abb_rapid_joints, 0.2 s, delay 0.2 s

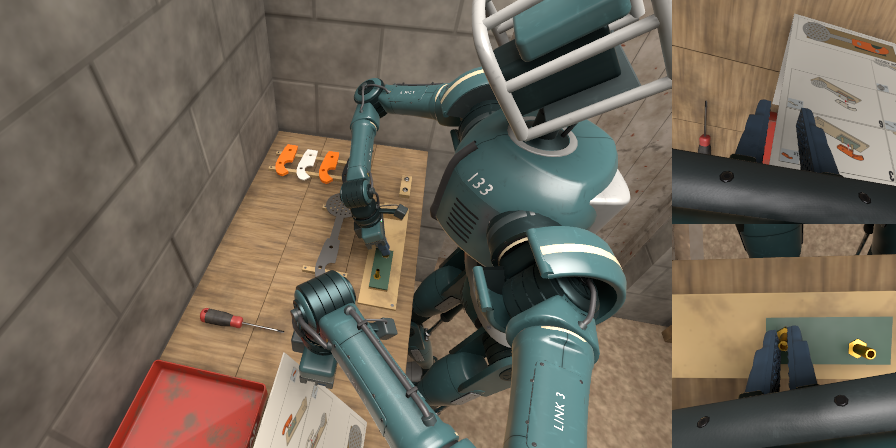R joints 64 44 -99 124 -97 80 -101, 218 -132 48, -40 3 -91, -3 100 4, 9. L joints 118 68 -114 128 99 -85 49, 350 270 241, 1 0 -100, 15 99 0, 26. Torso joints 438. Base. Camera 326 524 878, 2 -66 -75, -100 -4 1
T_ROB_R: MoveAbsJ [63.8,43.6,-99.5,124.3,-97.4,80.3,-101.2], vmax, fine, tool0;
T_ROB_R: g_MoveTo 8.9;
T_ROB_L: MoveAbsJ [118.4,68.4,-114.4,128.2,98.7,-85.3,48.7], vmax, fine, tool0;
T_ROB_L: g_MoveTo 25.9;
Set_torso [438.3];
Set_base [0.0,0.0,0.0];

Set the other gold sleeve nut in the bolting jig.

T_ROB_R: MoveAbsJ [64.0,44.0,-100.0,125.9,-100.3,80.2,-99.6], vmax, fine, tool0;
T_ROB_R: g_MoveTo 0.0;
T_ROB_L: MoveAbsJ [118.4,68.3,-114.4,128.2,98.7,-85.3,48.8], vmax, fine, tool0;
Set_base [0.1,0.0,0.0];
